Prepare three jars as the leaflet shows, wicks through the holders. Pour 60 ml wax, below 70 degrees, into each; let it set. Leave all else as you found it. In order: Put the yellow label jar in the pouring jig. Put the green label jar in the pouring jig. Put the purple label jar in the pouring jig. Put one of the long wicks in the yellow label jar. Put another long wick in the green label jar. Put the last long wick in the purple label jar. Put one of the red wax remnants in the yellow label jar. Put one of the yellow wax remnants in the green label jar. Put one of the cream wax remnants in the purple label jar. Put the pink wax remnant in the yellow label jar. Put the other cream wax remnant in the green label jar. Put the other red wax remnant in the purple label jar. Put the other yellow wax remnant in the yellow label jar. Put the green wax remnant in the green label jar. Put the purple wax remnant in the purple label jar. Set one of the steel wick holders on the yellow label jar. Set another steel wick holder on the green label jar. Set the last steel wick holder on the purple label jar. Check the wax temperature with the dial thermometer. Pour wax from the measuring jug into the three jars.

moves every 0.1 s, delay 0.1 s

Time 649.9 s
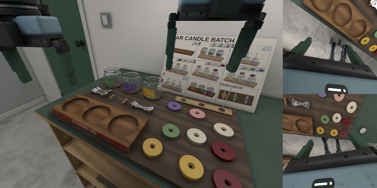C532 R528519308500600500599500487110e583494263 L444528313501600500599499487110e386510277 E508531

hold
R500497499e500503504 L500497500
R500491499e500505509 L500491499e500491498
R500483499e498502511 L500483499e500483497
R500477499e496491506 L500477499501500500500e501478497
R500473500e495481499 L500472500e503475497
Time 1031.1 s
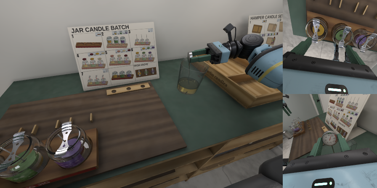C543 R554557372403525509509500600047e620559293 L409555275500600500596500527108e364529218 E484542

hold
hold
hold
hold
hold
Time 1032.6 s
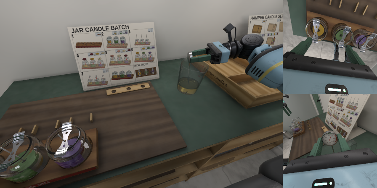C543 R554557372403525509509500600047e620559293 L409555275500600500596500527108e364529218 E484542

hold
hold
hold
hold
hold
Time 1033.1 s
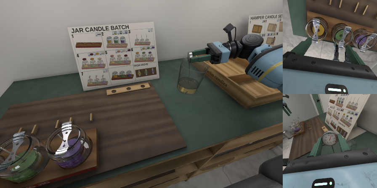C543 R554557372403525509509500600047e620559293 L409555275500600500596500527108e364529218 E484542

hold
hold
hold
hold
hold
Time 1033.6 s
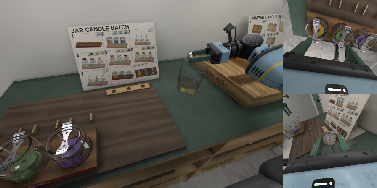C543 R554557372403525509509500600047e620559293 L409555275500600500596500527108e364529218 E484542

hold
hold
hold
hold
hold
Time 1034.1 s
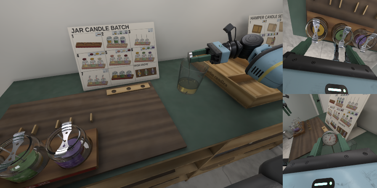C543 R554557372403525509509500600047e620559293 L409555275500600500596500527108e364529218 E484542

hold
hold
hold
hold
hold
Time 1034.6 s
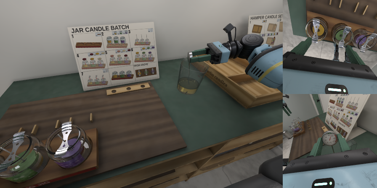C543 R554557372403525509509500600047e620559293 L409555275500600500596500527108e364529218 E484542

hold
hold
hold
hold
hold
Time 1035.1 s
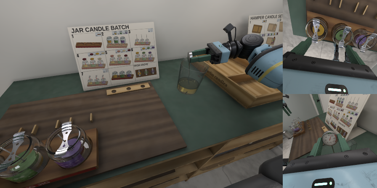C543 R554557372403525509509500600047e620559293 L409555275500600500596500527108e364529218 E484542

hold
hold
hold
hold
hold
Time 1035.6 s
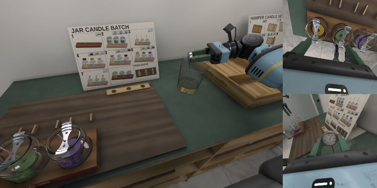C543 R554557372403525509509500600047e620559293 L409555275500600500596500527108e364529218 E484542

hold
hold
hold
hold
hold
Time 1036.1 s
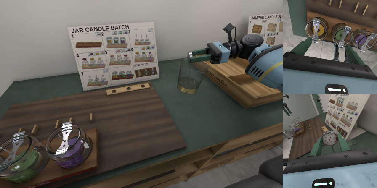C543 R554557372403525509509500600047e620559293 L409555275500600500596500527108e364529218 E484542

hold
hold
hold
hold
hold
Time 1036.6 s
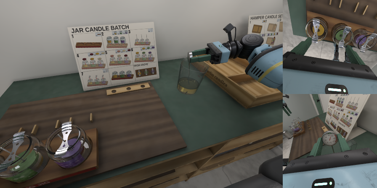C543 R554557372403525509509500600047e620559293 L409555275500600500596500527108e364529218 E484542

hold
hold
hold
hold
hold
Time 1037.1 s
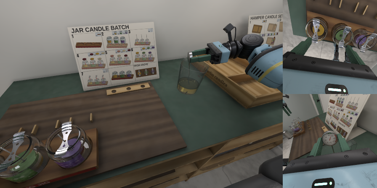C543 R554557372403525509509500600047e620559293 L409555275500600500596500527108e364529218 E484542

hold
hold
hold
hold
hold
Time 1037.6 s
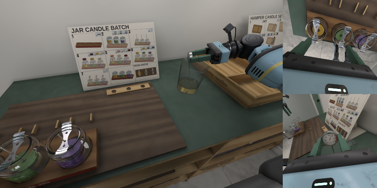C543 R554557372403525509509500600047e620559293 L409555275500600500596500527108e364529218 E484542

hold
hold
hold
hold
hold
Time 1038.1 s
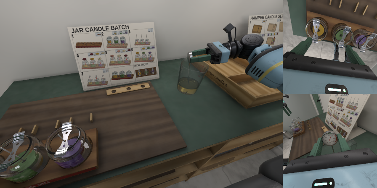C543 R554557372403525509509500600047e620559293 L409555275500600500596500527108e364529218 E484542

hold
hold
hold
hold
hold
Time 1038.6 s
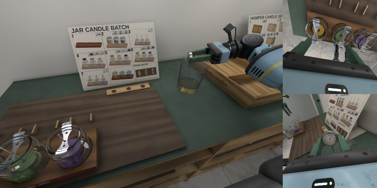C543 R554557372403525509509500600047e620559293 L409555275500600500596500527108e364529218 E484542

hold
hold
hold
hold
hold
